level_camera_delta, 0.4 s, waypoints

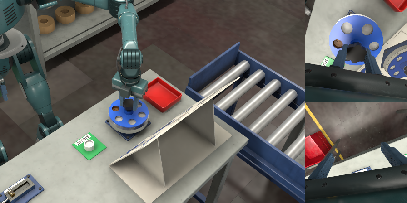R -451 980 865, 0 100 0, 83 0 56, 110. L -4 1050 954, 0 100 0, 92 0 -39, 38. Base. Camera 1151, 5 73 68, 100 -7 0

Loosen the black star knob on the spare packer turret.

R500500500 L500500500500500501514
